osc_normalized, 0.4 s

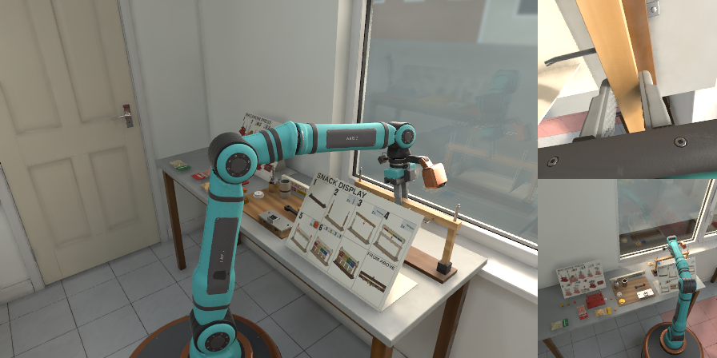R 733 -23 198, 7 -20 -98, 95 32 0, 23. Base. Camera -15 -894 779, 28 86 -42, 95 -31 -2

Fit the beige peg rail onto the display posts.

[0.000, -0.001, -0.004, 0.000, 0.000, 0.000, 0.12, 0.000, 0.000, 0.000]
